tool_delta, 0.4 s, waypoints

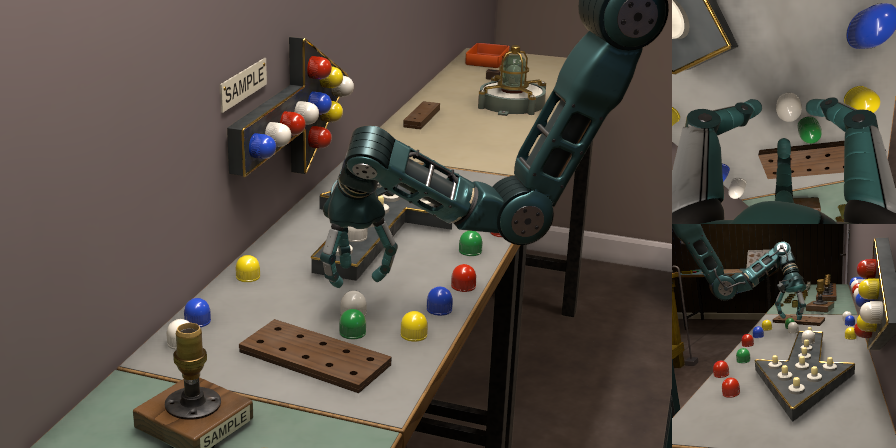R 29 813 1646, 0 100 1, 31 1 -95, 60, tips 0 -39 152, 33 19 152, -33 19 152. Base. Camera 887, 0 41 91, 100 0 0

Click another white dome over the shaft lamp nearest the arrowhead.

R495512510499500500501t500501500i500500500m500500500
